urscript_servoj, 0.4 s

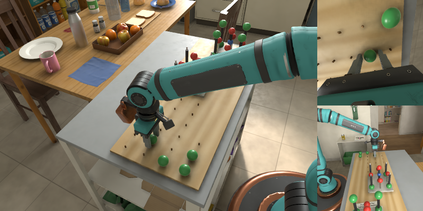R joints -8 -2 118 0 64 9, 595 80 31, 0 0 -100, 1 100 0, 46. Camera 288 502 689, 39 -61 -69, -88 -47 -7
servoj([-0.1476, -0.0326, 2.0569, 0.0018, 1.1174, 0.1519])
rq_move(148)

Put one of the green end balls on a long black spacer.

rq_move(199)
